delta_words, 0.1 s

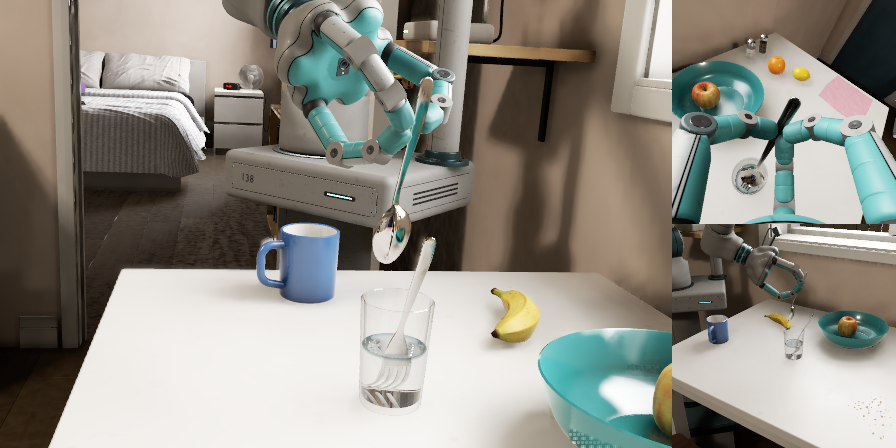R 68 69 636, 54 47 -70, -83 21 -51, 5, tips 0 -18 162, 9 5 161, -7 5 161. Camera 337, 1 23 97, 100 -6 0

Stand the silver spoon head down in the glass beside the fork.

R right 10 near 6 tipnear 6 ccw 2 tipleft 1 close 5t500504497i496499497m505497496
